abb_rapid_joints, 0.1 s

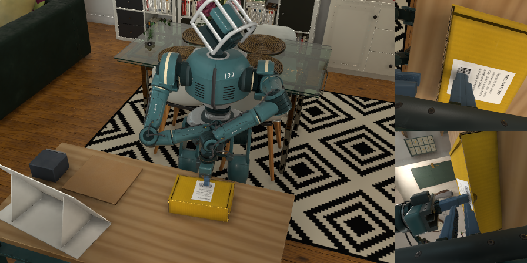R joints 46 10 -93 118 -32 -109 -7, 408 22 107, 97 -3 -25, -25 0 -97, 13. L joints 106 11 -120 84 111 -66 -27, 482 26 83, -1 -1 -100, 100 -3 -1, 0. Torso joints 420. Base. Camera 1765 191 1252, -81 -13 -58, -17 99 1
T_ROB_R: MoveAbsJ [45.9,9.9,-93.3,118.0,-31.8,-109.0,-6.5], vmax, fine, tool0;
T_ROB_R: g_MoveTo 13.2;
T_ROB_L: MoveAbsJ [105.8,10.7,-120.3,84.2,110.5,-65.5,-27.1], vmax, fine, tool0;
T_ROB_L: g_MoveTo 0.0;
Set_torso [419.7];
Set_base [0.0,0.0,0.0];

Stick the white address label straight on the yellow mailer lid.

T_ROB_R: MoveAbsJ [43.5,14.0,-86.8,123.4,-31.7,-106.9,-12.4], vmax, fine, tool0;
T_ROB_R: g_MoveTo 20.2;
T_ROB_L: MoveAbsJ [110.4,13.7,-118.0,86.2,114.1,-67.9,-28.8], vmax, fine, tool0;
T_ROB_L: g_MoveTo 11.0;
Set_base [0.0,0.1,0.0];
